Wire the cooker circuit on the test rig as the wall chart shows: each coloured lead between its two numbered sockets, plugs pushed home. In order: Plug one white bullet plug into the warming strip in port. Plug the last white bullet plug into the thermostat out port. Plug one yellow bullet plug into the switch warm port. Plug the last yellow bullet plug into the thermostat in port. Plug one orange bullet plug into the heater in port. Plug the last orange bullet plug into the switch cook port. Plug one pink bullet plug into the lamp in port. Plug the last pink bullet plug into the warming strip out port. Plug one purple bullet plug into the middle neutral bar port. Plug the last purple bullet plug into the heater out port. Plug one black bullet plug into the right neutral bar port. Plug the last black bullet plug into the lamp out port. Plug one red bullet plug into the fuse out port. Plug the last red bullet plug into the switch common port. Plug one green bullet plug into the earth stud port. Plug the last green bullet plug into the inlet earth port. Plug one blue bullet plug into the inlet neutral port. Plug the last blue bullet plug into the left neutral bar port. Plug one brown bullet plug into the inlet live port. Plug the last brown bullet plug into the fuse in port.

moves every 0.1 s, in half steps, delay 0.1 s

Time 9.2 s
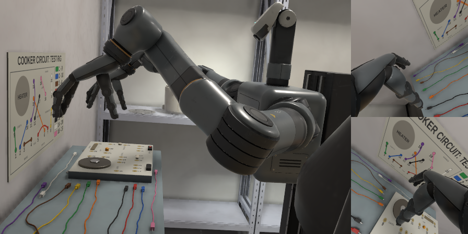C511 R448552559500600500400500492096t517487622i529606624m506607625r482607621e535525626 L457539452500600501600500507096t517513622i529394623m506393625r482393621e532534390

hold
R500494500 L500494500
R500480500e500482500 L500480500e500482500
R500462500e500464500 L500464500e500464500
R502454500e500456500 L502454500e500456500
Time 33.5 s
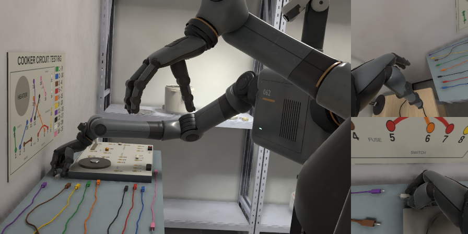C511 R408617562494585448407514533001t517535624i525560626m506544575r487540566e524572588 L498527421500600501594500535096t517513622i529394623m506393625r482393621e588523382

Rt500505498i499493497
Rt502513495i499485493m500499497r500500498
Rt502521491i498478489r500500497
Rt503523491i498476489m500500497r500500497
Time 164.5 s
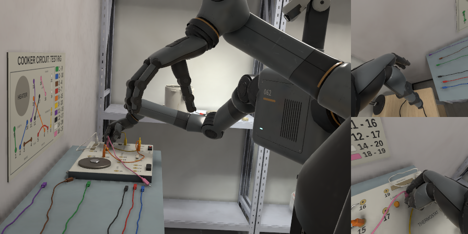C511 R437607642471581449426514565000t515536623i524555625m506545564r486543556e549572609 L499527420499600501594500535096t517513622i529394623m506393625r482393621e588523382

R500528498
R500530500
hold
R500520498
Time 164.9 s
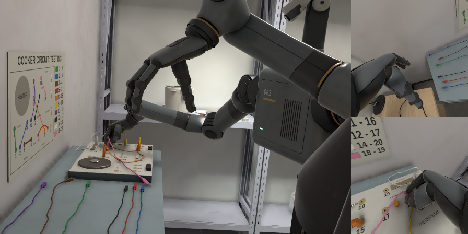C511 R437608642471581449426514565000t515536623i524555624m506545564r486543556e549572609 L499527420499600501594500535096t517513622i529394623m506393625r482393621e588523382

R498514498
R498508500
R500504500
R500502500
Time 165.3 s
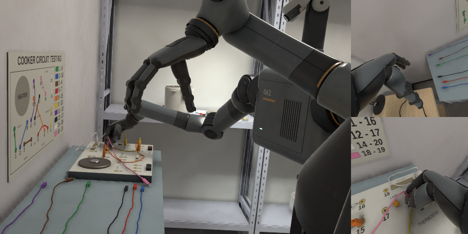C511 R437608642472581449426515565000t515536623i524555624m506545564r486543556e549572609 L498527420499600501594500535096t517513622i529394623m506393625r482393621e588523382

Rt508526489
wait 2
Rt504514496i499486494
R498502500t499500500i500499500
Rt500499500i500501500
Rt500499500i500502500
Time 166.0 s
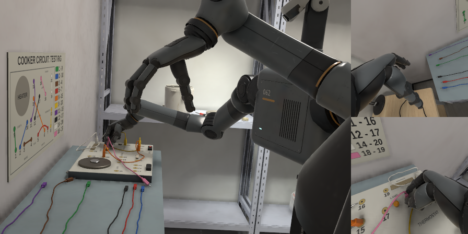C511 R437608642472581449426515565000t514534623i524555625m506545564r486543556e549572609 L498527421500600501594500535096t517513622i529394623m506393625r482393621e588523382

Rt501499500i500502500
Rt500498500i500503500
R500500500t501497500i501503500
Rt501497499
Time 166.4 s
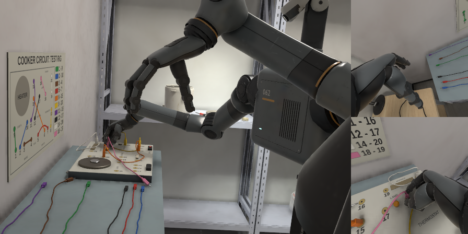C511 R437608642472582449426515565003t514532623i524558625m506545564r486543556e549572609 L498528421500600501594500535096t517513622i529394623m506393625r482393621e588523382

Rt500499500i500502500m500500501r500500501
Rt501500500i500502500m500499505r500499505
Ri500502500m500498507r500497506
Rt502500500m500499507r500498507
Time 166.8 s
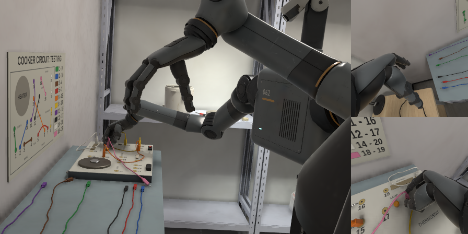C511 R437608642472582449426515565006t515530623i525561625m506544567r487542560e549572609 L498527421500600501594500535096t517513622i529394623m506393625r482393621e588523382

R502488502m500500506r500499505
R505464503t501500501
R511442494502494500500r500500502
R519426475506484497500m500500501
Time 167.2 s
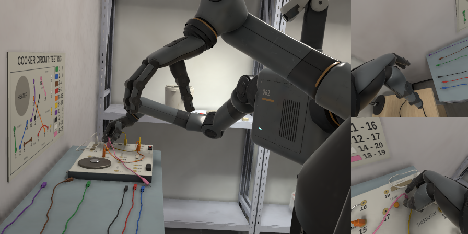C511 R438603642472582449426515565007t517530624i525562625m506544574r487540566e549572610 L498528421500600501594500535096t517513622i529394623m506393625r482393621e588523382

R529428450510474497500
R538444424512466496500
R544464405514460496500
R545478397514458496500
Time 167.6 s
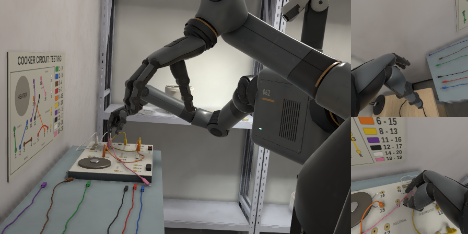C511 R445590630484586452414512550006t517530624i525562625m506544575r487540566e555570613 L498528421500600501594500535096t517513622i529394623m506393625r482393621e588523382

R544488395514458496500e537502507
R544494395514458496500
R546498395514456496500
R544502393512456498500
